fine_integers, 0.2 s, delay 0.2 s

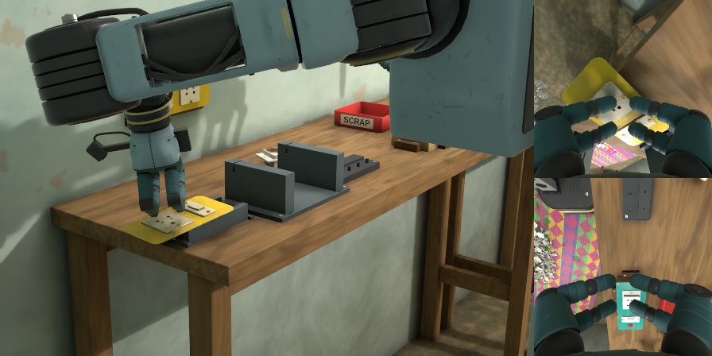R 394 -432 144, 0 0 -100, 100 0 0, 14, tips 19 -15 109, 19 15 109, -19 15 109, -19 -15 110. L 459 136 33, -8 -15 -99, 66 -75 6, 13, tips 19 15 109, 19 -15 109, -19 -15 109, -19 14 109. Base. Camera -313 898 434, 59 -75 -31, -79 -62 0
39373,-43229,14390,22182,22213,-24,1375,1859,-1501,10927,1857,1494,10928,-1857,1515,10923,-1857,-1544,10954,45917,13580,3274,28349,10617,-1936,1299,1855,1457,10855,1857,-1462,10913,-1857,-1462,10886,-1857,1443,10894,0,0,0

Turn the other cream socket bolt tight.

39368,-43228,14392,22186,22216,-20,1342,1858,-1505,10922,1857,1503,10919,-1857,1561,10937,-1857,-1536,10963,47783,12901,3365,19048,23196,-1980,1275,1855,1449,10860,1857,-1524,10927,-1857,-1519,10874,-1857,1428,10902,-4,-1,-1
